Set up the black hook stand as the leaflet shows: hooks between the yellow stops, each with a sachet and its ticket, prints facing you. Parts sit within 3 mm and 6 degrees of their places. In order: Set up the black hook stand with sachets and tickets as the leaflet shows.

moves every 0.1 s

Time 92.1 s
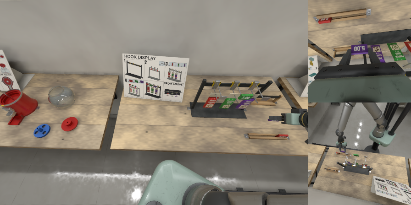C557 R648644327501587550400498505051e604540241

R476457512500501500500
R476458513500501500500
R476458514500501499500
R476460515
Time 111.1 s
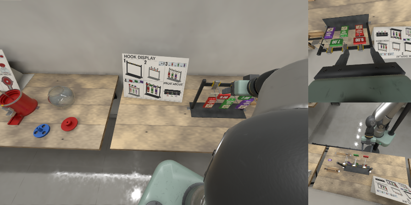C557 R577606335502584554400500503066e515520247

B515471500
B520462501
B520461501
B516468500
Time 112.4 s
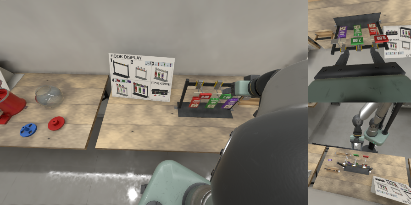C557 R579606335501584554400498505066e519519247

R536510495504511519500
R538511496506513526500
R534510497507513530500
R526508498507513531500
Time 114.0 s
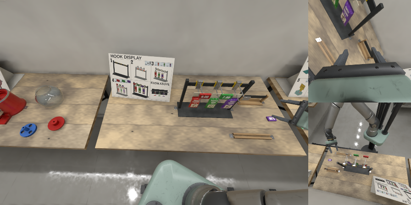C557 R649638335478567571545442568072e607543246

R544530507491528519500
R543532508491528518500
R542533509492528518500
R541535510493528518500
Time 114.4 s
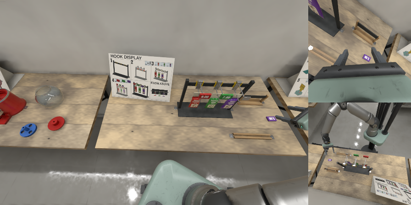C557 R668652338487571569583470547072e616556257

R538538511493528516500
R534539512494527515500
R529540513496522512500
R524540514497517508500
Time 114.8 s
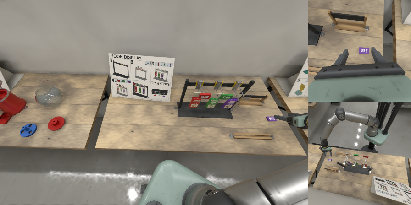C557 R683670343495576565599495513072e622572269

R515533512498511504500
R508523508499506502500
R504511504
hold
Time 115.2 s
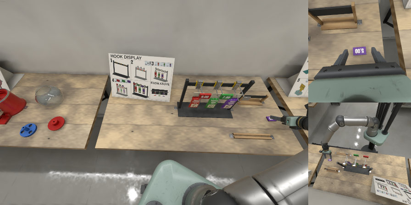C557 R688681347498577564600501502072e624583274

hold
hold
R499508502
R498515504
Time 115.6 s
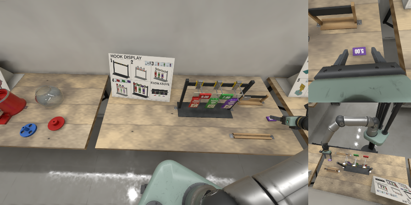C557 R688682347499577564600500502072e625584274

R498517505501500500500
R499515504
R499513502
R500510502
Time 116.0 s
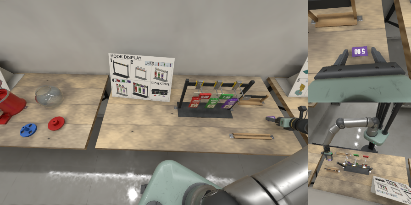C557 R687689349498576565600500502072e626589275

R500505501
R500502501
hold
R500500500500500500468
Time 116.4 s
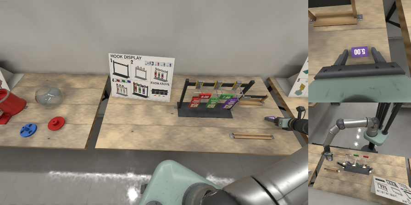C557 R687690349499576565600500502072e626591275

hold
hold
hold
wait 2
R500487500
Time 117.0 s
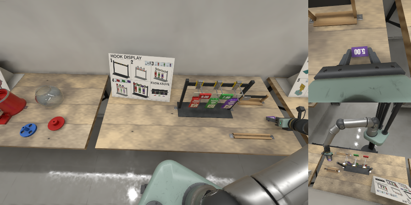C557 R687690349498576565600500502051e626590275

R499474499500499499500
R496463496501497497500
R492458494501494495500
R490460492501491492500
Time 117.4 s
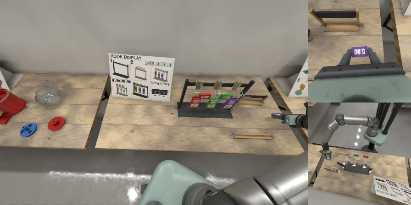C557 R685675348499576565600495506051e623577272

R488467492502488490500
R488474492502486489500
R490478492502485489500
R490480494502485489500
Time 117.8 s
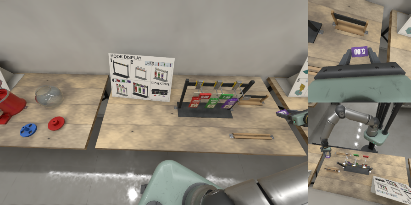C557 R681663344499574567594478526051e620565265

R489482494502486489500
R489483494502486488500
R490483495502485488500
R490484494502485489500
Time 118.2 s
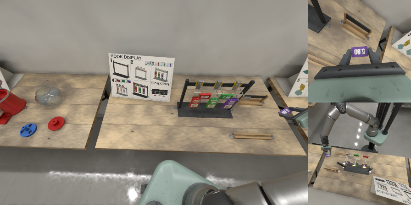C557 R676655342497572569580460545051e618559259

R489485494502486489500
R489484494502486489500
R488484494502486489500e496489484
R488485495502486488500e495489484
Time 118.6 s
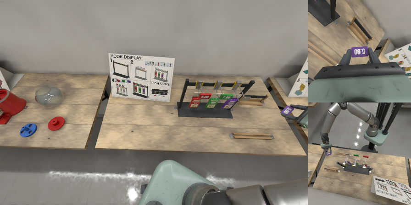C557 R671648339494571570560446559051e615553253

R488485494503486488500
R487485495503486488500
R487485494502487488500
R487485495502487488500
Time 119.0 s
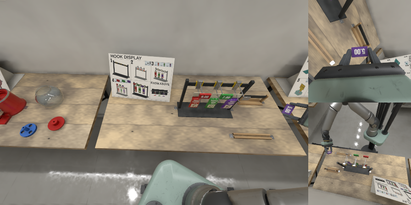C557 R665641336493569572535434567051e612548247

R486485495503487488500
R486485495503487487500
R486486495502487487500
R485486495502488487500
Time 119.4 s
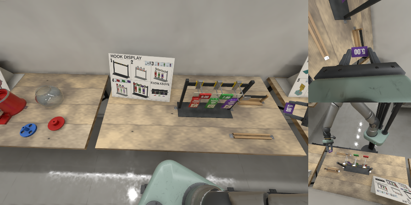C557 R659635334492568573511428568051e608543241

R485485495503489486500
R484485496503489485500
R484486497503489485500
R483487497502490486500
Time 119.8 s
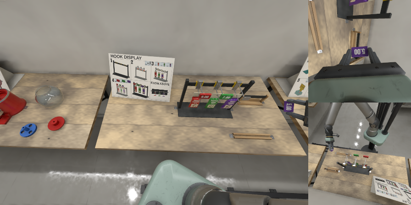C557 R652628332495566575478426564051e602538235

R483486496502490485500
R482486497502490484500
R482487497502491484500
R482488498501491484500
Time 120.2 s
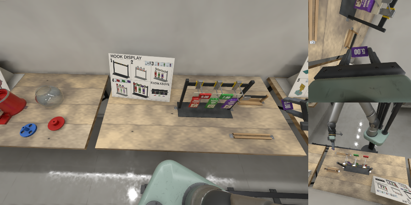C557 R644622331500565576452433557051e595533229

R481489499501491484500
R480489499501492484500
R481490499501492484500
R480491501500491484500
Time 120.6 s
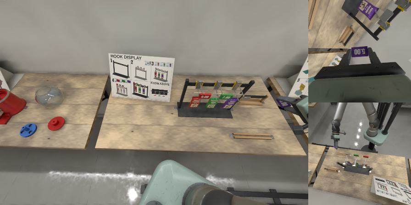C557 R635617330506563577430448548051e588529223

R480492502499491484500
R480492502499491484500
R480493502500490485500
R480495504500490485500
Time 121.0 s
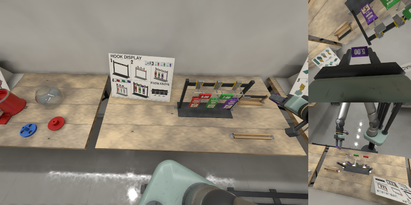C557 R626613331510562578413468537051e584528218

R480496505499490485500
R478497506498489485500
R477499508499488486500
R474503512499487488500
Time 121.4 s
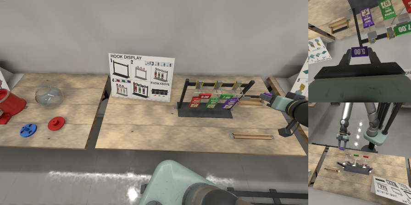C557 R616612334511561579403490521051e585529215

R472507515499486491500
R475509515499488495500
R482509512499492498500
R490506507499496499500
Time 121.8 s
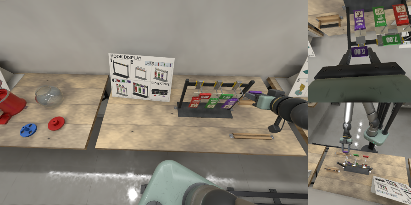C557 R605615340503561579400500504051e590531218

hold
R500500500
hold
hold
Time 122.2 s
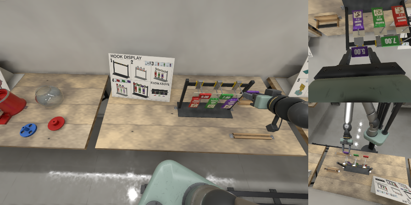C557 R605616340502561579400500503051e590531219

R500502500
R500504500500500501500
R500505500
R500505499
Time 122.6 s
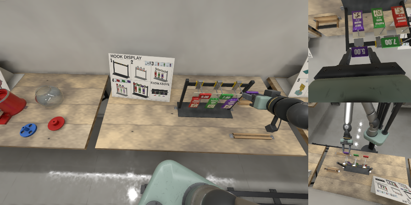C557 R605618341502561579400499503051e592532219

R500503498
R500502497
R500503498
R500504499
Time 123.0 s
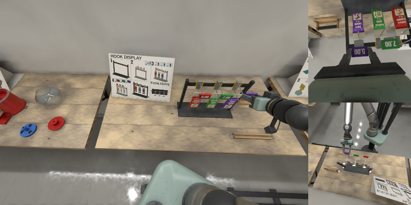C557 R605619340502561579400499503051e594533218

R500505499
R500505500
R500506501
R500506501
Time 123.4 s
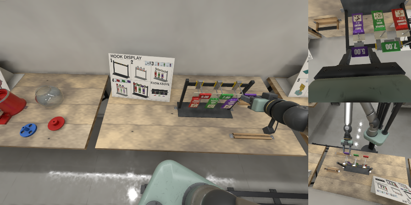C557 R605621340502561579400499503051e596535219

R500505500
R500504500
hold
hold
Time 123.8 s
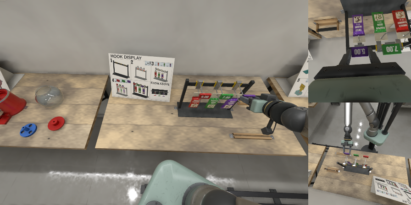C557 R605623340502561579400499503051e598536219

hold
hold
R500500500500500500515
hold
hold
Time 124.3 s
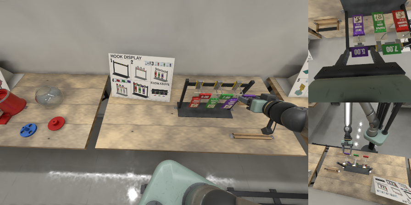C557 R605623340502561579400499503066e598536219

hold
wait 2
R500495492
R500488484
R499481476
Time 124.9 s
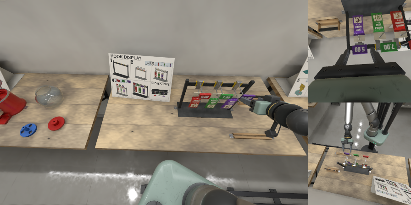C557 R605619335502561579400499503066e594534216

R499478472
R499478470
R499480473
R500485480
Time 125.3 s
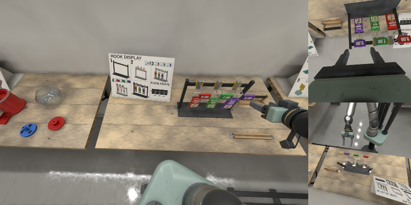C557 R604610323502561579400499504066e577528204

R500490486e479495492
R500495494e488497497
R499499499e497500499
hold
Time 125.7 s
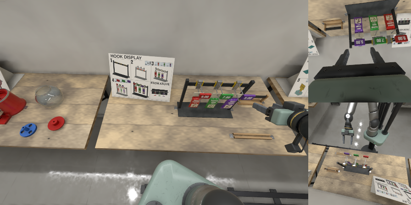C557 R604608320502561579400499503066e571527202

hold
hold
hold
hold
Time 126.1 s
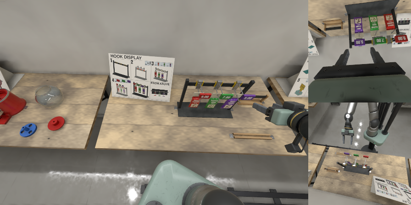C557 R604608320502561579400499503066e571527202

hold
hold
hold
hold
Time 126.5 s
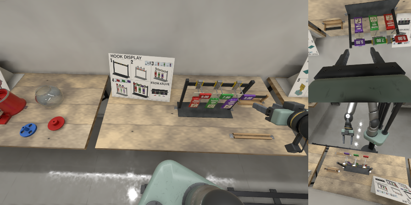C557 R604608320502561579400499503066e571527202

done
